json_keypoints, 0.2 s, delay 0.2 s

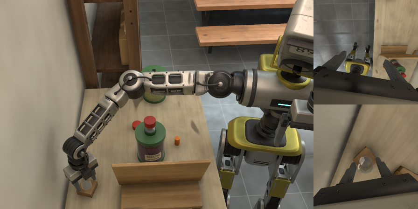R 305 -664 51, 0 0 -100, -83 56 0, 58. L 341 -21 475, 0 0 -100, 0 -100 0, 110. Base. Camera 855 -278 1053, -70 -14 -70, -19 98 -1
{"right": {"points": [304.9, -663.8, 171.3, 337.6, -685.7, 51.4, 272.9, -641.7, 51.3]}, "left": {"points": [341.5, -21.3, 594.6, 341.6, -86.4, 474.6, 341.4, 43.6, 474.5]}, "base": [0.0, 0.0, 0.000]}

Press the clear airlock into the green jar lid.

{"right": {"points": [304.9, -663.8, 171.4, 313.9, -669.6, 51.4, 296.6, -657.8, 51.4]}, "base": [0.1, 0.0, 0.000]}
